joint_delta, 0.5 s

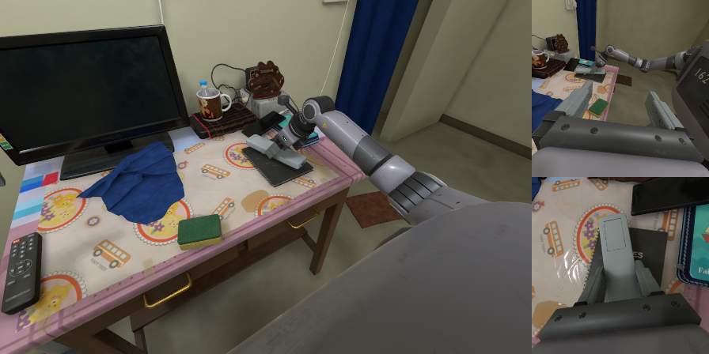R joints 42 39 -21 73 -126 70 -15, 619 -380 51, 56 20 -81, 34 -94 1, 51. L joints 40 47 -20 116 120 -64 142, 398 121 302, 5 -98 -19, -100 -6 2, 94. Torso joints 299. Camera 130 -44 470, 63 -39 -67, -52 -85 0

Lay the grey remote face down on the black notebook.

R486495496489498476490525
